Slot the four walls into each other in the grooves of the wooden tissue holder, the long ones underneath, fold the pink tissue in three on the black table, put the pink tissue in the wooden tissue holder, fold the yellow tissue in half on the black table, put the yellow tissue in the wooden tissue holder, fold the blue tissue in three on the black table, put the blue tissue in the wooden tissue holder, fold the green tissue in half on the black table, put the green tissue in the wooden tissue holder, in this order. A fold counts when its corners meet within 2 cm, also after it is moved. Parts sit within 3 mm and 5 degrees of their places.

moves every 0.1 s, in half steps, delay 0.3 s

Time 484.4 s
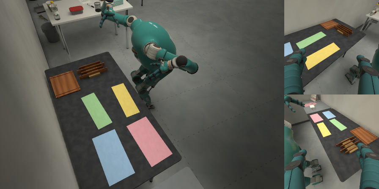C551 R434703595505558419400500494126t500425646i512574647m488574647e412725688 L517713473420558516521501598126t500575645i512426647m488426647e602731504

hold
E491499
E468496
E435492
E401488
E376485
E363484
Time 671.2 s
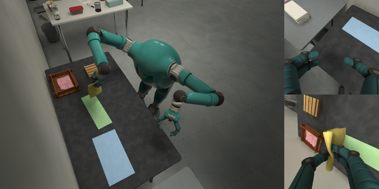C551 R415734463457584531569554452000t500493647i512505647m488505648e417668517 L540737370474582448410500545056t500537634i512464636m488464636e621718419

R386502568503518503500
R386502568503518503500
R386502568505518504500e466534549
R386502568503518503500e472532540
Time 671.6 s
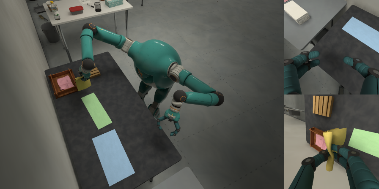C551 R390734478460583539561556443000t500493647i512505647m488505648e408673531 L540738370474582448410500545056t500537634i512464636m488464636e621718419

R383502569503518503500
R386500568502518505500
R391500566502516505500
R398502560503516503500
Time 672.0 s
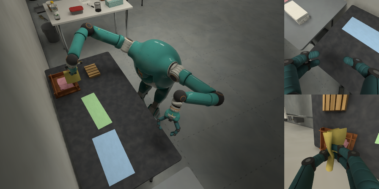C551 R366735493465581546551558437000t500493647i512505647m488505648e402679540 L539738370474582448410500545056t500537634i512464636m488464636e621718419

R421502547503512503500
R448500530503508503500
R475498513
R492500503
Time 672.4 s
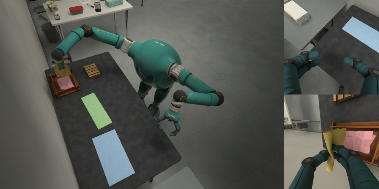C551 R343735507469580552542561432000t500493647i512505647m488505648e399684541 L540737370474582448410500544056t500537634i512464636m488464636e621718419

R498500499
hold
hold
hold
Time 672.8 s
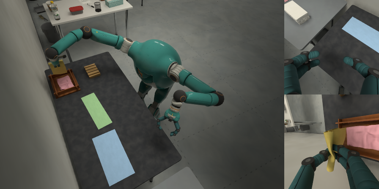C551 R338735510470579554540562432000t500493647i512505647m488505648e399685540 L540738370474582448410500544056t500537634i512464636m488464636e621717419

hold
hold
hold
hold
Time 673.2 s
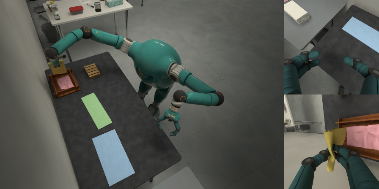C551 R338735510469579554540562432000t500493647i512505647m488505648e399685540 L540738370474582448410500544056t500537634i512464636m488464636e621717419

hold
hold
hold
R501520503501500503500
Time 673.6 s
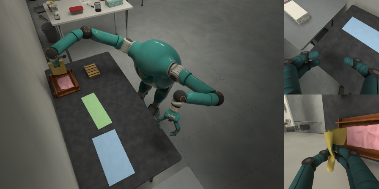C551 R338735510469579554540562432000t500493647i512505647m488505648e399685540 L540738370474582448410500544056t500537634i512464636m488464636e621717419

R500540504503500503500
R498552510505500504500e494510499
R495554511507500503500
R500550500507500503500
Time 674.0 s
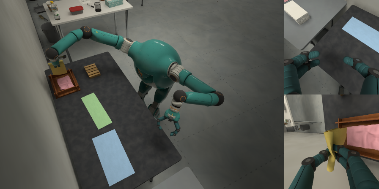C551 R338737510468578554539563432000t500493647i512505647m488505648e398686541 L540738370474582448410500544056t500537634i512464636m488464636e621717419

R507546488507500505500
R518540469507500505500
R527534453506500502500
R529534447
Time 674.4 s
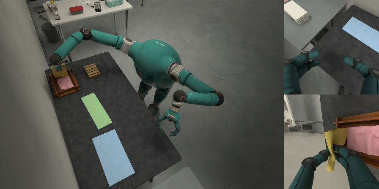C551 R338748511466574558537567436000t500493647i512505647m488505648e398689539 L540738370474582448410500544056t500537634i512464636m488464636e621718419

R528538449498500499500
R524540454494500498500
R521540461491500496500
R517538470490500493500
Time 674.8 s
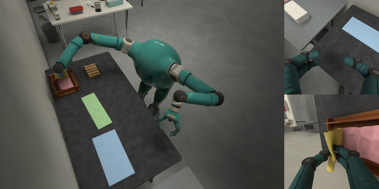C551 R344756502465572560536570438000t500493647i512505647m488505648e398692529 L540738370474582448410500544056t500537634i512464636m488464636e621717419

R515536476488500493500
R511532481490500493500
R507528483489500495500
R504518491493500497500
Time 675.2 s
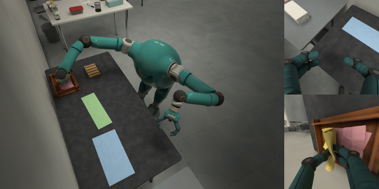C551 R348765494468577555538564434000t500493647i512505647m488505648e398696526 L540738370474582448410500544056t500537634i512464636m488464636e621717419

hold
hold
hold
hold
